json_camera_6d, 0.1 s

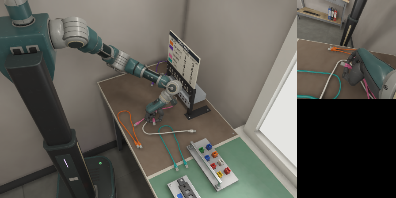R 27 126 1296, 1 87 49, -100 6 -8, 1, tips 18 35 106, 19 56 108, 6 45 62, -10 42 56, -22 42 51. Base. Camera 1908, 0 -68 -73
{"arm": {"position": [0.027, 0.126, 1.296], "rotation": [0.096, 0.482, -0.871, -0.995, 0.060, -0.077], "gripper": 0.001, "thumb": [0.018, 0.035, 0.106], "index": [0.019, 0.056, 0.108], "middle": [0.006, 0.045, 0.062], "ring": [-0.010, 0.042, 0.056], "little": [-0.022, 0.042, 0.051]}, "base": [0.000, 0.000, 0.000]}

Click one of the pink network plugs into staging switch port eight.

{"arm": {"position": [0.039, 0.123, 1.295], "rotation": [0.260, 0.459, -0.850, -0.963, 0.184, -0.195], "gripper": 0.000, "thumb": [0.021, 0.056, 0.094], "index": [0.023, 0.036, 0.094], "middle": [0.007, 0.044, 0.063], "ring": [-0.011, 0.042, 0.056], "little": [-0.022, 0.042, 0.051]}, "base": [0.000, 0.000, 0.000]}
